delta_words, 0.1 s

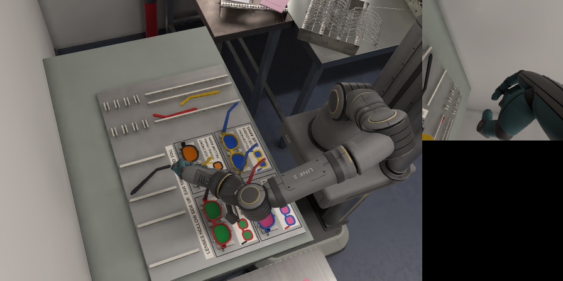R 23 876 469, -14 63 76, -97 -25 2, 11, tips 15 23 90, 15 56 92, 6 37 62. Base. Camera 1088, 7 85 52, 100 -9 0

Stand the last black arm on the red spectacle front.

R left 26 down 16 away 18 tipnear 13 cw 7 tipleft 2t500499500i501500500m500499499 B500500500
